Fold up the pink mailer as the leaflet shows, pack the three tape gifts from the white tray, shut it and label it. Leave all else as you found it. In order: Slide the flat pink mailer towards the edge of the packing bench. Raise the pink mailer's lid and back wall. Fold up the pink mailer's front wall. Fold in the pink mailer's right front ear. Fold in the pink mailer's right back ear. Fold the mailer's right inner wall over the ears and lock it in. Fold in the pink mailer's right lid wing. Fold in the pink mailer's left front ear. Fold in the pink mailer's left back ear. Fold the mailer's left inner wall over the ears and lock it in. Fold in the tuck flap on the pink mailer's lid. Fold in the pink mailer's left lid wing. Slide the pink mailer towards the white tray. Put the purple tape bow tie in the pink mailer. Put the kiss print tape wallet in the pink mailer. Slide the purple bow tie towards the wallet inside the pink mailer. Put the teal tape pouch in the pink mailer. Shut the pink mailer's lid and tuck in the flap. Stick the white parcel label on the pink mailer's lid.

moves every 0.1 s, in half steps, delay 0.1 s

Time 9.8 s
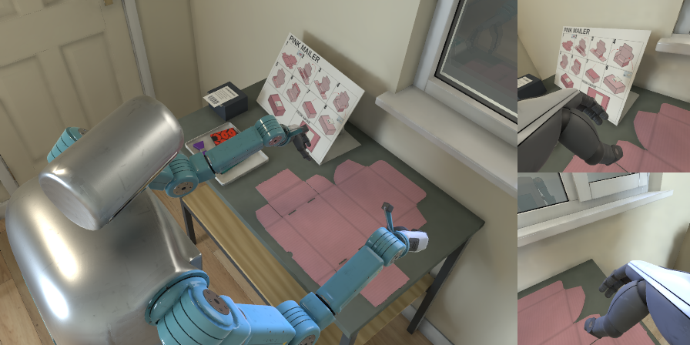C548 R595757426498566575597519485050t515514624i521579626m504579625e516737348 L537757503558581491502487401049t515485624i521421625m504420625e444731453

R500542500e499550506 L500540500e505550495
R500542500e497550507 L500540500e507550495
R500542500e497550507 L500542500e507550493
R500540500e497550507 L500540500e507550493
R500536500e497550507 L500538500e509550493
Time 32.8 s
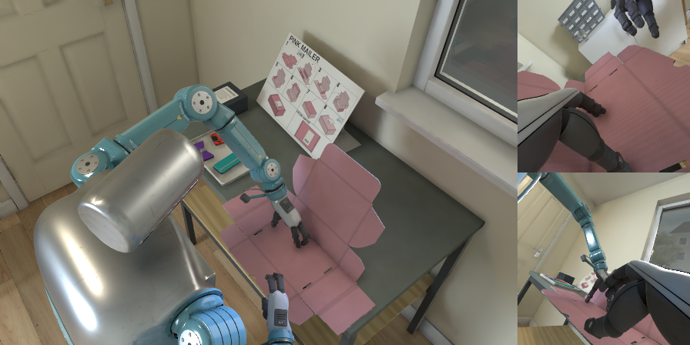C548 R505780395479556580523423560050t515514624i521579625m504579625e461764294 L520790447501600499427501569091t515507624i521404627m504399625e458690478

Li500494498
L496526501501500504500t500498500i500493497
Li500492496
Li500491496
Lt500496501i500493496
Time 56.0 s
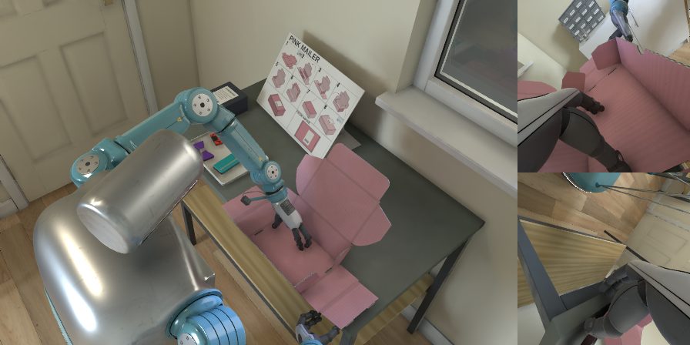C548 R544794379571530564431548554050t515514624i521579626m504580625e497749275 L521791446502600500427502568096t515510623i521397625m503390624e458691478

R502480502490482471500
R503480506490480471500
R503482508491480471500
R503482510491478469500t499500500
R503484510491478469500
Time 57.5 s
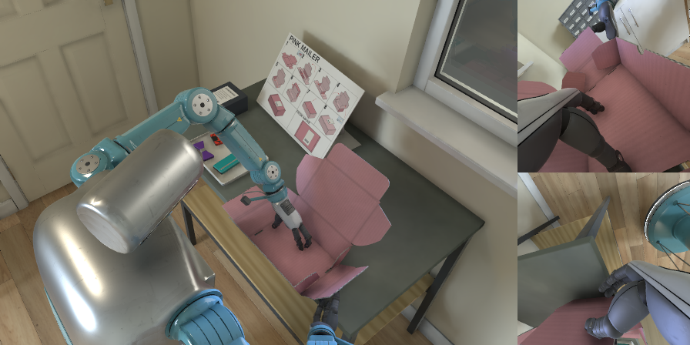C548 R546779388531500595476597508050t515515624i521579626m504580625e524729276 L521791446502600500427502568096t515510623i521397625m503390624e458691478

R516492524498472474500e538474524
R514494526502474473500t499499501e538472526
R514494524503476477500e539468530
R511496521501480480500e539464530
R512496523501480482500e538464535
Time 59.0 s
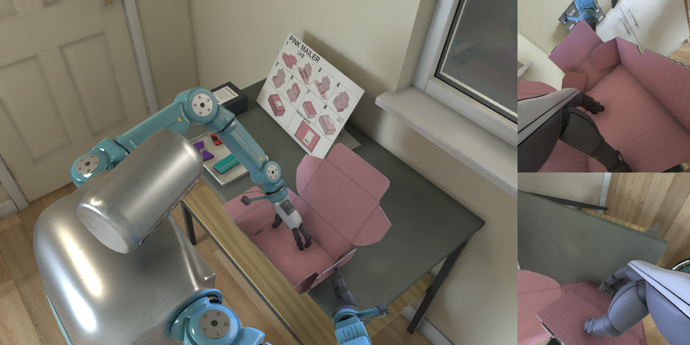C548 R552774400483495598519598509050t515514625i521579626m504580625e546709295 L521791446502600500427502568096t515510623i521397625m503390624e458691478

R513502518505490483500t501479499i500516500m500516500
R513502518505490483500t501475497i500517500m500518500e499522506
R515502518507490483500t501479496i500514499m500515500e499522508
R515502518508490485500t500483494e502518510
R515502520505490483500i500503499e502516512
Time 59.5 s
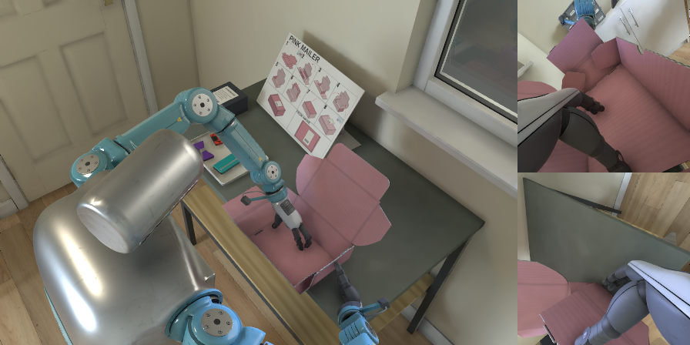C548 R554775404473493596532593516096t516487623i521601626m504600626e546713298 L521791446502600500427502568096t515510623i521397625m503390624e458691478

R515502520505490483500t499495497
R515502520505492483500t500501500
R515504520505490483500t500504501
R515504520506490485500t497508503e500522514
R515504520506490485500t500509503e498526512
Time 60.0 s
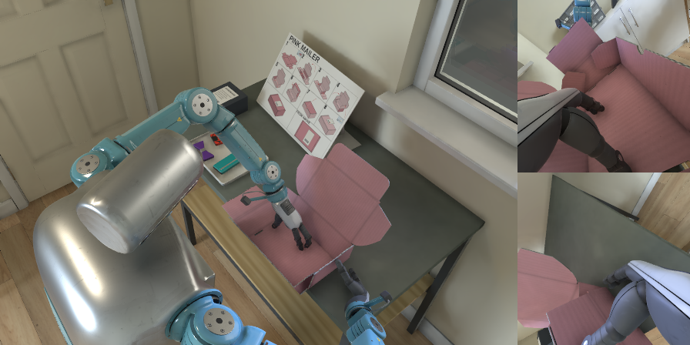C548 R558775409463492592544586525096t516479619i521602625m504604626e547717302 L521791446502600500427502568096t515510623i521397625m503390624e458691478

R515506520505490483500t496510504e498524514
R516502522505490483500t502509503e498522516
R516502522505490483500t498508502
R516504522505492483500t501507501
R514502524508490485500t504504501e497524521
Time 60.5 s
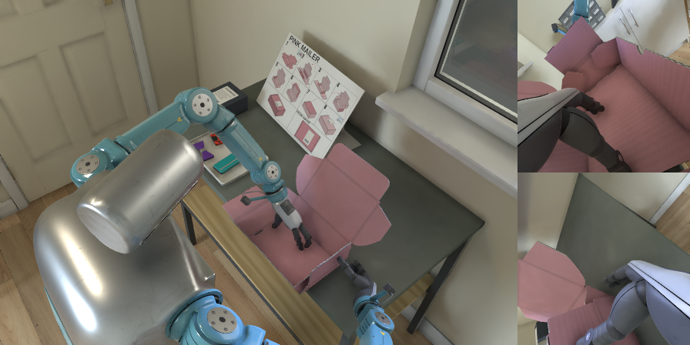C548 R561775413453493588553577535096t515491623i521602625m504604626e546723306 L521791446502600500427502568096t515510623i521397625m503390624e458691478

R514502522508488487500t502503501e495526523
R509502519507484493500t503502500e496524527
R503502518506480499500t503501500e499522533
R498504516507476503500t503501500e498524539
R500502516507476505500e498524543
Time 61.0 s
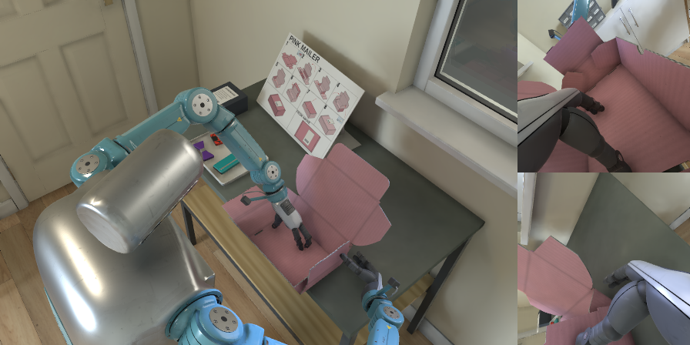C548 R563776418440492580554569548094t517494623i521602625m504604626e546730313 L521791446502600500427502568096t515510623i521397625m503390624e458691478

R500502516507476505500e497518549
R498504514507476503500
R498500514507478503500t500501500
R496500513504482501500
R495500509504488497500
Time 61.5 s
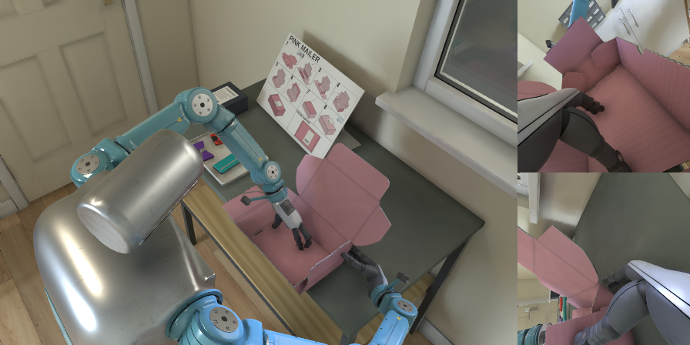C548 R562776421425485564539567563095t519494623i521603625m504604626e545735327 L521791446502600500427502568096t515510623i521397625m503390624e458691478

R494500503503492495500t500501500
R496498501501496496500
R496496501501498494500
R494496499503498491500t499500500
R494496499503498491500
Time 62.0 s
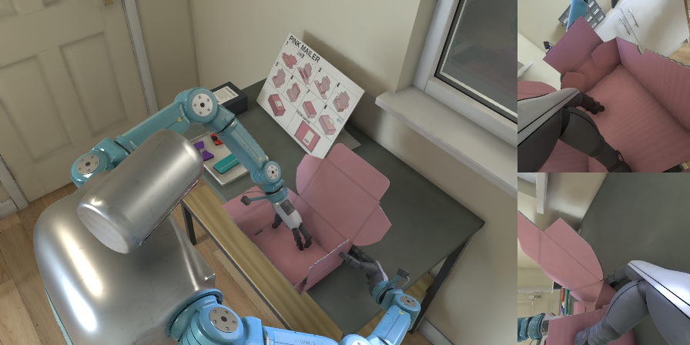C548 R560775421420486558537564567094t519495623i521603625m504604626e545735330 L521791446502600500427502568096t515510623i521397625m503390624e458691478

R494498499501498494500t498500500
R494496501501498494500
R492496499503498493500i500502499
R489494496505498493500
R489494494503498493500
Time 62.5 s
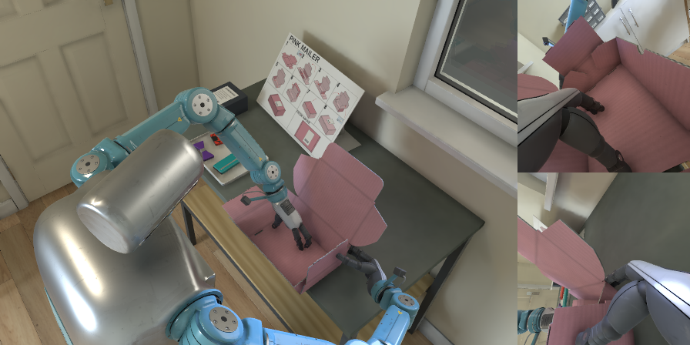C548 R558774421418490556540560569094t517495623i521603625m504605626e546734327 L521791446502600500427502568096t515510623i521397625m503391624e458691478

R489494492503500493500i500504499e494506475
R487494492503500493500m500499499e491510471
R484494490503500495500
Ri500501500m500497500
Rt499500500
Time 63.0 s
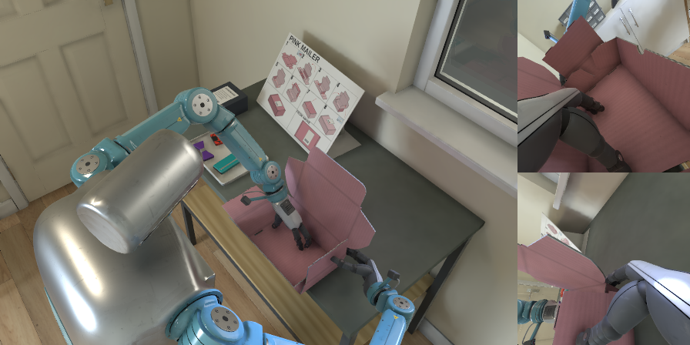C548 R554772418417493555543555572096t517495623i521604625m504607624e545735320 L521791446502600500427502568096t515510623i521397625m503391624e458691478

Rm500496501
hold
Rm500496501
Rm500496501
hold
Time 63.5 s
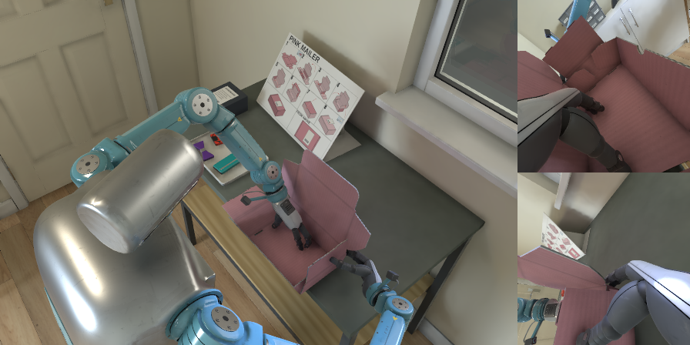C548 R554772417417493555543555572095t516495623i521604625m504606625e545735320 L521791446502600500427502568096t515510623i521397625m503391624e458691478

Rm500496501
hold
hold
hold
hold
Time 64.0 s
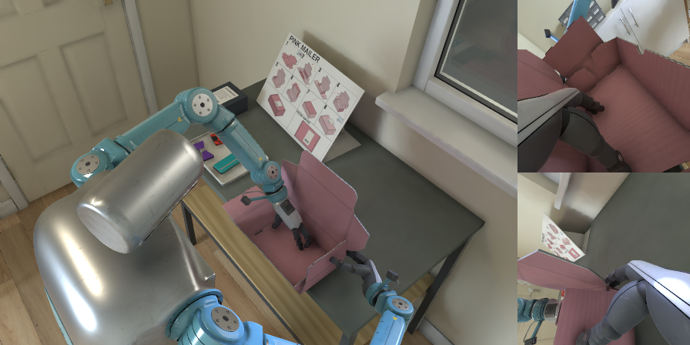C548 R554772417417493555543555572095t516495623i521604625m504604625e545735320 L521791446502600500427502568096t515510623i521397625m503391624e458691478

hold
hold
hold
Rm501497500
hold
hold
hold
hold
hold
Rm499498500
hold
Rm499498501
hold
hold
hold
hold
Rm500498500
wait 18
Rm500499500
hold
hold
R497502505494506499500t499510503i500494501m500499500
R493500509487512496500t499510502i500489501e498494474
R492500513481518495500t499508501i500487500m499500500
R490500516479520493500t500502499
R490500516478518489500t500501499i500503499
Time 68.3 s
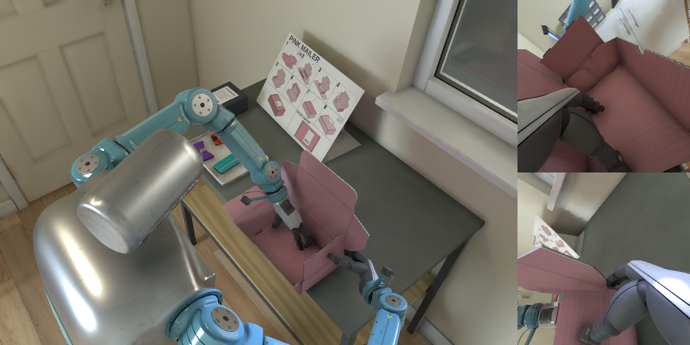C548 R553772419421500562549559564082t515502625i521594626m504604625e545733315 L521791446502600500427502568096t515510623i521397625m503390624e458691478

R490498516477516483500t501503500i500498500m500498500
R490498516479512479500t502517501i499488501m501492501
R492500515482510476500t502528499i499479500m501488501e529424518
R494504513486510478500t502531497i499480499m500488500e527420528
R490506514489510479500i500482498m500490499e525410545
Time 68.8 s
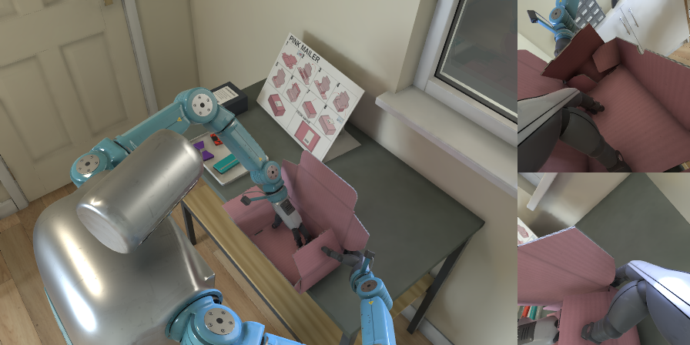C548 R551772423432523570566560545067t515510625i521586626m504598626e550718314 L521791446502600500427502568096t515510623i521397625m503391624e458691478

R488508512491510481500i500486498m500489499
R491512507497514480500t499506499m500491499
R492516503503518479500t499502500i500493499e503428574
R494520501505516483500t498498501i500496500m500497500
R492522501504514489500t497497501i500498500m500499500
